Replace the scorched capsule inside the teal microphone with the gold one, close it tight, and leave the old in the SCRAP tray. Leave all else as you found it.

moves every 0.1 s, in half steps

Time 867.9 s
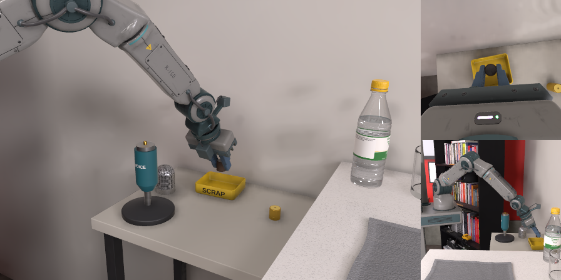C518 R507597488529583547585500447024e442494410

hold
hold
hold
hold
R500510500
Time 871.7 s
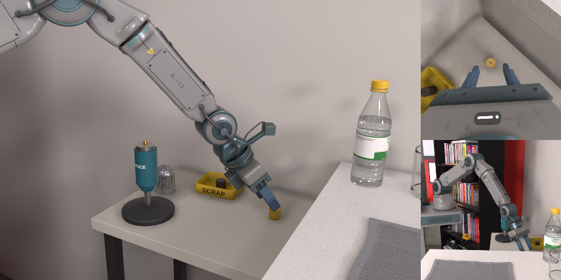C518 R532602450553583519533500406054e440494417

R498500501500500500500
hold
hold
R505510502500500500497
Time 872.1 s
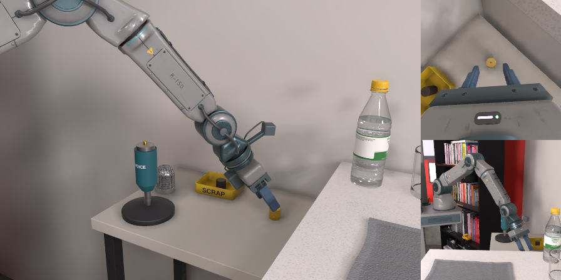C518 R532602450553583519533500406054e440493418

R511520504
R518530504500500500494
R522534507500500500491
R519530506
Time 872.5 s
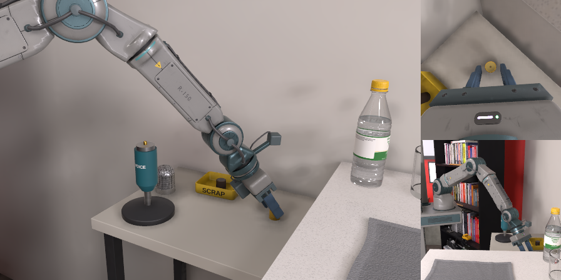C518 R536609451553583519533500406042e443500418

R513520504
R507508501
hold
hold
hold
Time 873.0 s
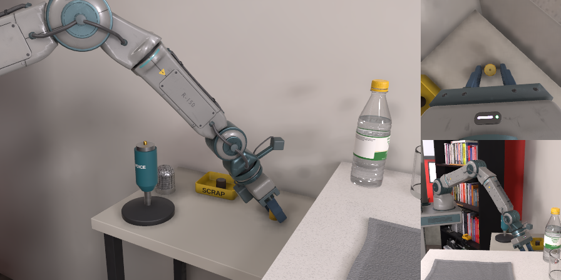C518 R537611451553583519533500406042e444503419

R498500501500500500460
R498500501500500500460
R500500500500500500460
hold
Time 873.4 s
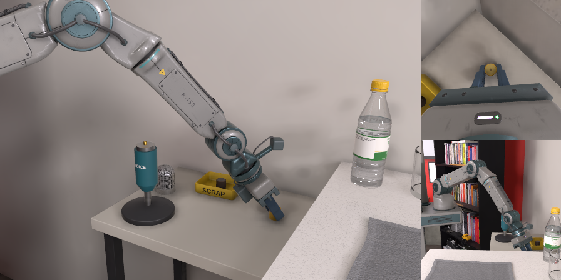C518 R537611451553583519533500406025e444503419

R500492500
R500476500
R496454502
R489434501500498500500
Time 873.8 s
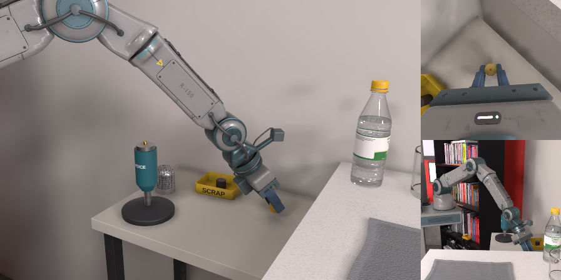C518 R537606451553583519533500406025e443500419

R477418503500494500500
R463408503500492500500
R453406504500492500500
R447406507500490500500
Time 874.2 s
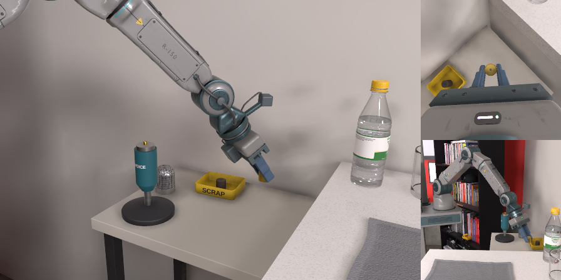C518 R530587452552582521538500407025e435484415

R445408506500490500500
R443410507498490501500
R434418507498490501500
R421432509501490502500
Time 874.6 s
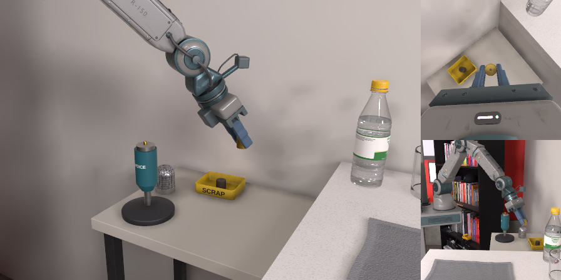C518 R515567454550583525545499411025e422468410

R409450506501490502500
R400470506500492500500
R395486510500492500500
R393498510500494500500
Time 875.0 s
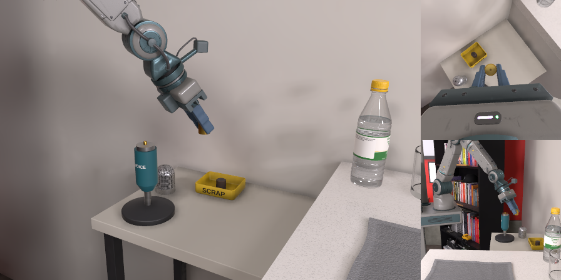C518 R494561455549582529551500414025e407457407

R393502510499494503500
R393504510499494503500
R401504508500494500500
R413504506500494500500
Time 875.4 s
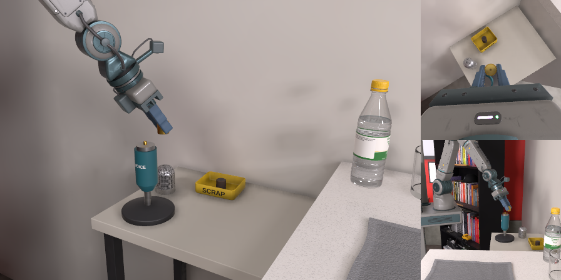C518 R474561457548583530554500416025e394450407

R433508505
R459514503
R481516503
hold
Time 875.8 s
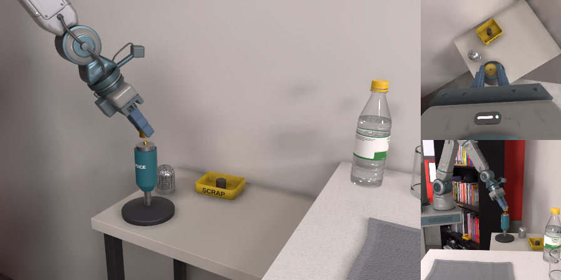C518 R464564458547583531555500417025e388449408

hold
hold
hold
R499508498
R499514498
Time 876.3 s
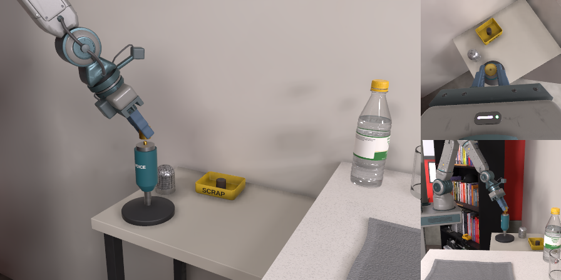C518 R464565458547583531555500417025e389449408

R499516498
R500514500
R500512500
R500510500
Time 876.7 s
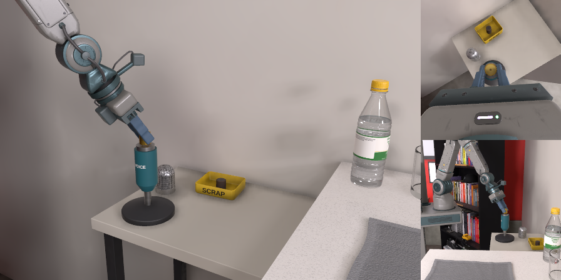C518 R464568458547583531555500417025e391450409

R500506500
hold
hold
R500512500
R500520500499498503500
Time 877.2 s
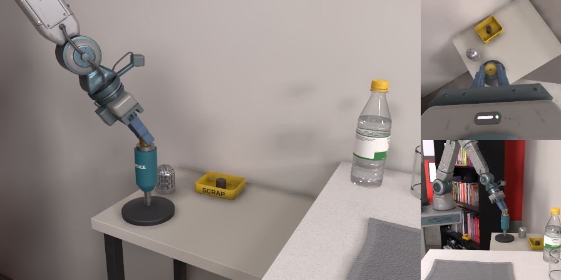C518 R464568458547582531555500417025e392450410

R500528500496498504500
R500534500
R500534500
R500534500496500506500
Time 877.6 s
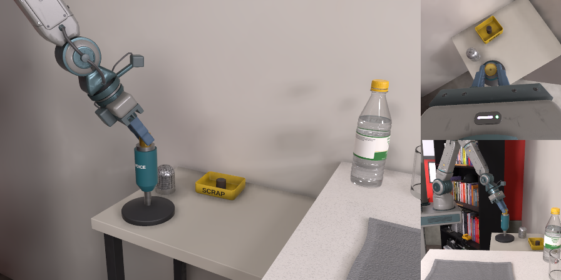C518 R464568458547582532556500417025e392450410

hold
hold
R500524500496500504500
R500516500497500504500
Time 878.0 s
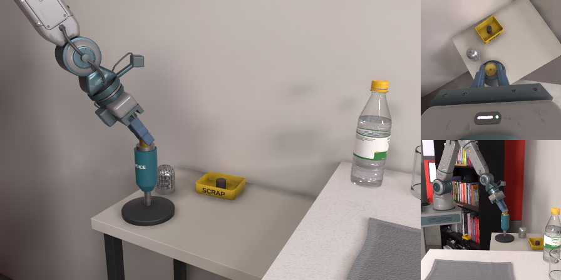C518 R464569458547582532556500417025e392450410

R500508500499500503500
R500502500498500501520
R500500500
hold
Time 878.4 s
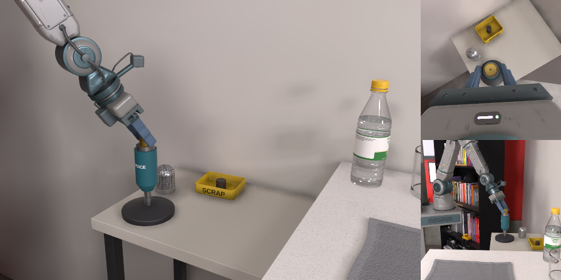C518 R464569458547583531556500417045e392450410

hold
R499498498
R493488495
R485474492500500500506
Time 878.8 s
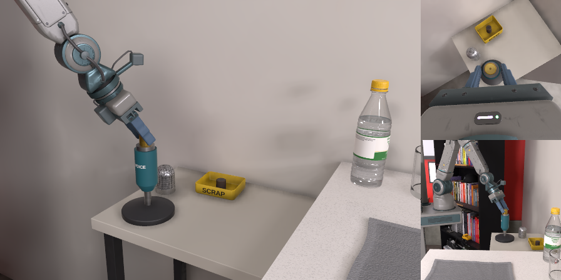C518 R463567457547583531556500417045e391450409

R478456496499500503500
R479448506495498507508
R500472540489496514500
R523504576483494520506
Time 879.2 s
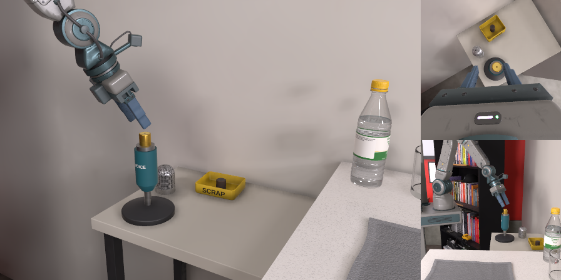C518 R461559462540587528557500418063e384447407

R537526595482494522500e568540571
R538528593482494522507
R534540581481494525500
R528558573480492526504
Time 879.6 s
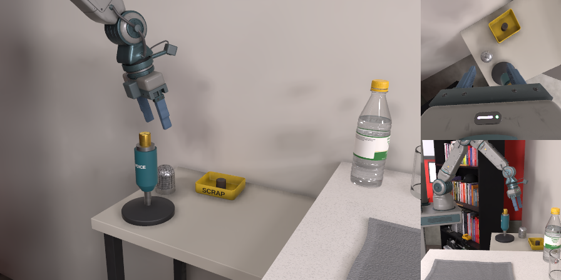C518 R469567481522596516561499421074e399458423

R518580554480492526500
R507592528482492522503
R500590509486494521500
R498580501488496517500
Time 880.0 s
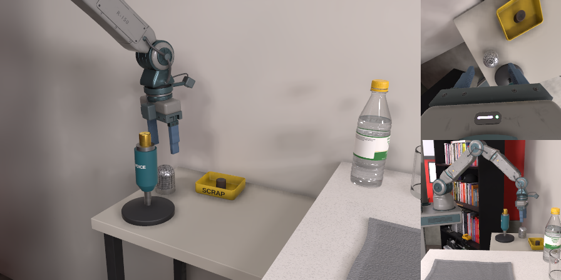C518 R470586486505600504565500424077e413474436

R496558497490496512500
R496536497495498507500
R497516499
hold
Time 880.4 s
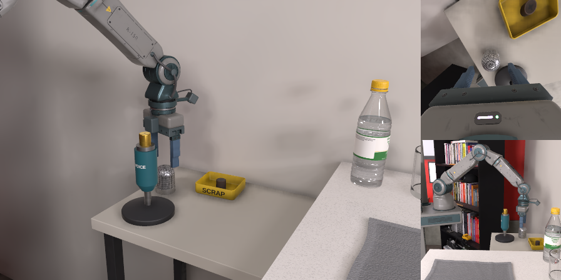C518 R470593486500600500566500425077e418481439

R500500500
hold
R500502500
R500512500
R501526502500500500495
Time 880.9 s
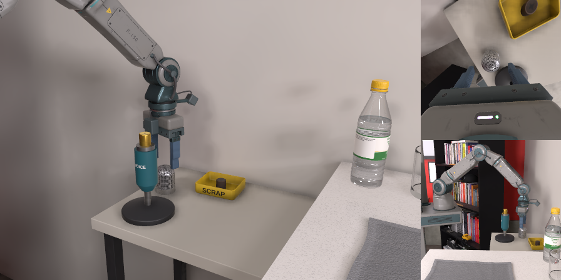C518 R470594486500600500566500425075e418481439

R501546502
R501558502500500500494
R500562500
R500558500
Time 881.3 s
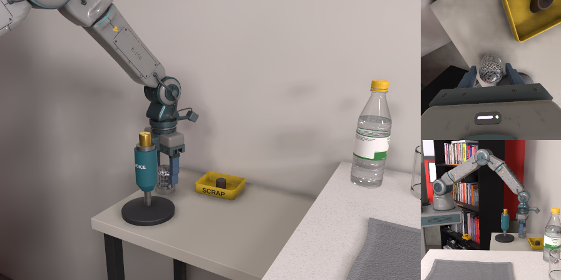C518 R470605486500600500566500425066e421487442

R500546500
R500530500
R500514500
R499504498500500500497
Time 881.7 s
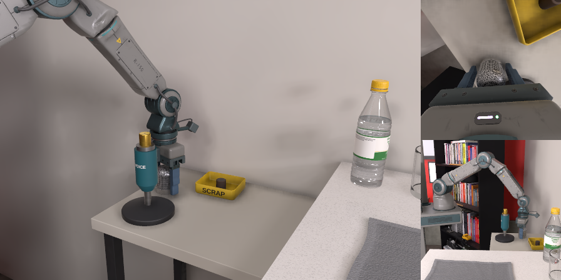C518 R470612486500600500566500425066e423492444

hold
hold
R500500500
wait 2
R500500500500500500494
hold
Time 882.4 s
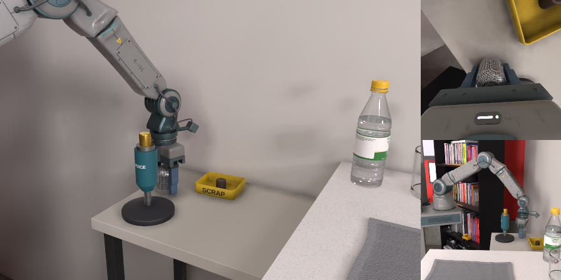C518 R470612486500600500566500425057e423492444

R500500500500500500494
hold
R500500500500500500494
hold
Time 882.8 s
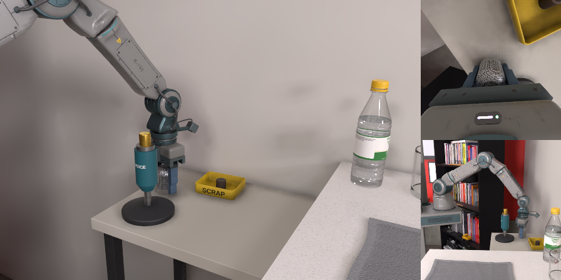C518 R470612486500600500566500425051e423492444

R500492500
R500478500
R500458500
R499438498
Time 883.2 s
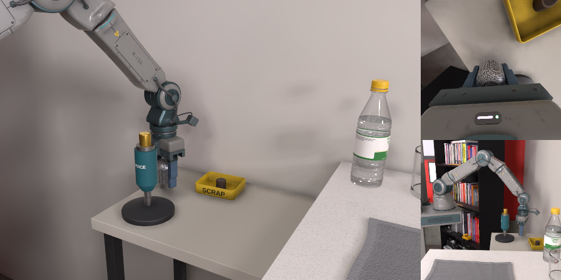C518 R470606486500600500566500425051e422489443

R500418496501504497500
R499406494504506494500
R498400492505508493500
R500398491505508493500
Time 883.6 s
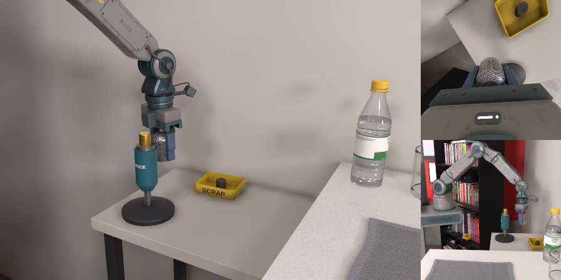C518 R470586485505600503563500422051e415477437

R500398491505510493500
R499398489504510494500
R496402479504508496500
R492412462504508496500
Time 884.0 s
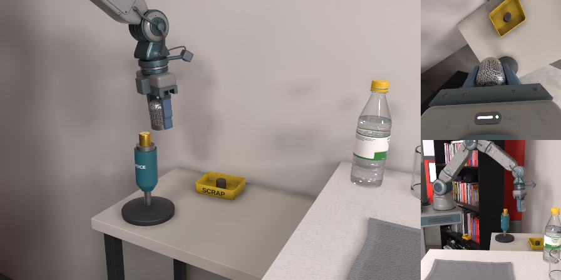C518 R470567482509599506558500419051e406465430

R486434437504506496500
R478464417503504496500
R478488412
R480500421
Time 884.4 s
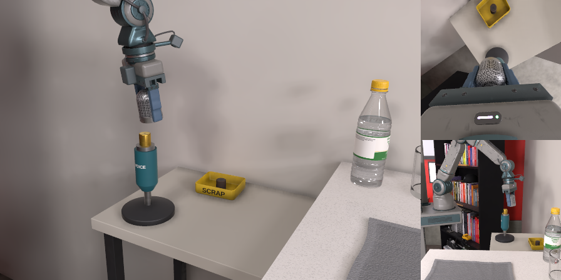C518 R465558464512599508555500417051e397455418

R485506440
R490512462
R495510480
hold
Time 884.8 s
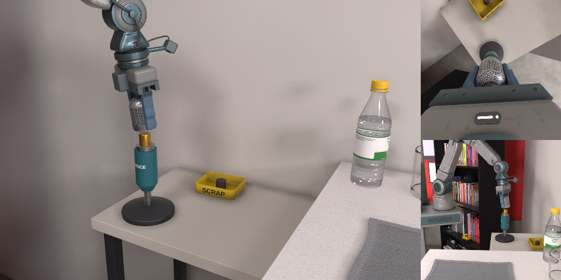C518 R463560457512599508555500417051e395452413

hold
hold
R498510501
R497522499
R497532499
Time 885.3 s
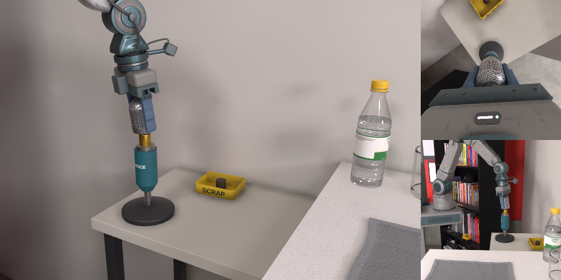C518 R463562457512599508555500417051e395453414

R496536497
R496530497
R497522499
R500514500
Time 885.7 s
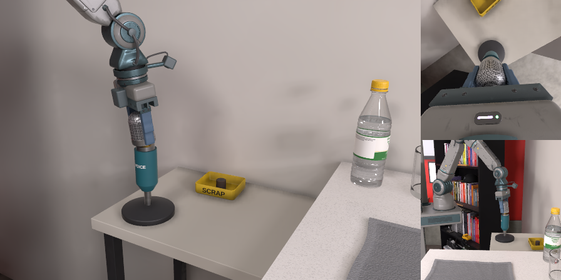C518 R462568457511599508555500417051e398454416

R500510500
R500506500
R500504500
R504504503498500501500
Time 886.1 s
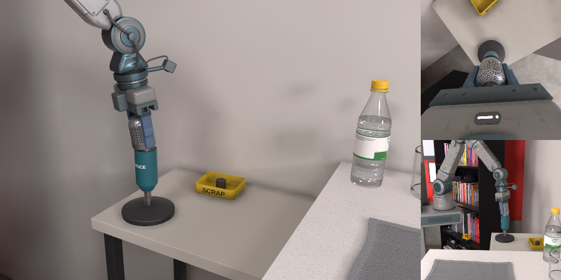C518 R462570457512599508555500417051e398455416

R507504505497500504500
R506504504495500507500
R503502501492500511500e521512505
R501502502491500513500
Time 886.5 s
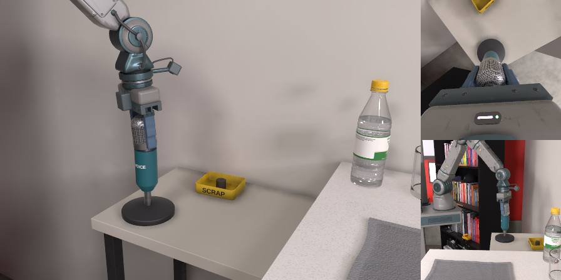C518 R463570457506600504556500417051e401457418

R501500502493500513500
R500504500495500507500
R500506500
R500508500
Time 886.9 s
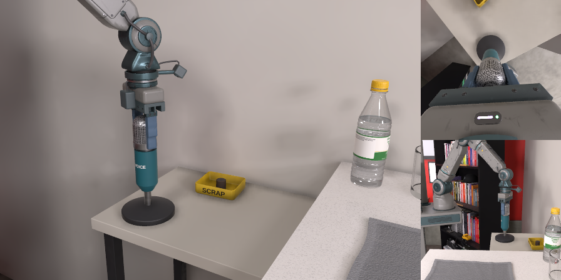C518 R463571457501600500555500417051e404459419

hold
hold
R500508500500518500500
R500508500500542500500
R500508500498572501500
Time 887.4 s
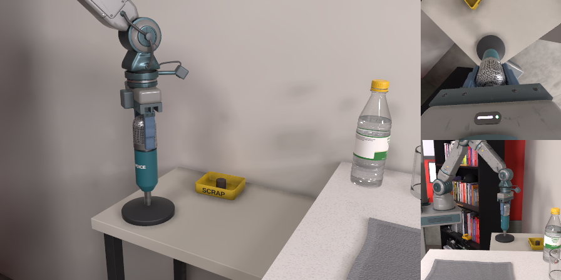C518 R463571457501600500537500407051e403459420

R500508500500594500500
R499508498500606500500
R499508498501608502500
R499508498501608502500
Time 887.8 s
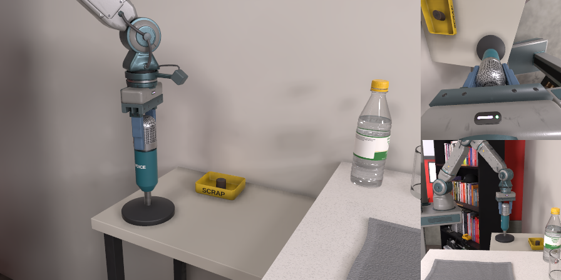C518 R463571457500600500463500407051e400459425

R499508498500608500500
R499508498500608500500
R499508498500608500500
R499508498500608500500
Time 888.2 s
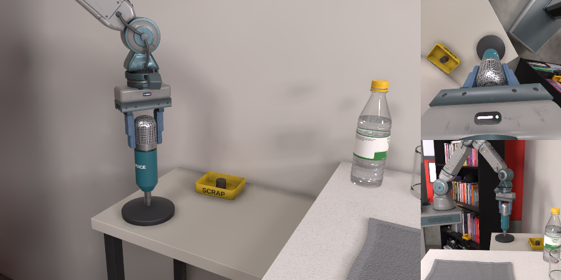C518 R463571457500600500408500460051e397460431

R499508498500608500500
R499506498500608500500
R499506498500608500500e487510527
R499504498498608501500
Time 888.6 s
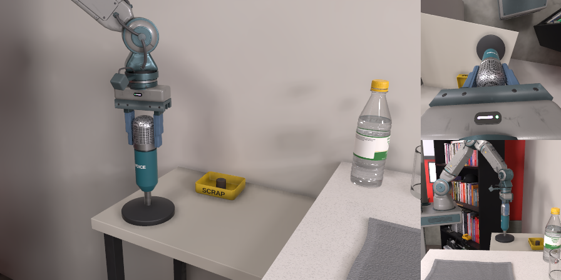C518 R463571457500600500404500526051e393462436

R499504498498602501500
R499504498500566500500
hold
hold
